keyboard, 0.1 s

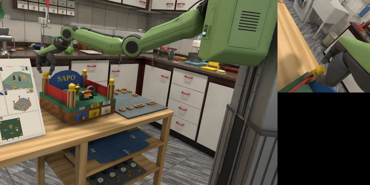R -413 242 1008, -5 100 3, -98 -5 20, 20, tips 15 23 124, 15 71 125, 6 43 74, -10 40 66. Base. Camera 1225, 3 28 96, 99 -12 0

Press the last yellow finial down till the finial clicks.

> d1 r10
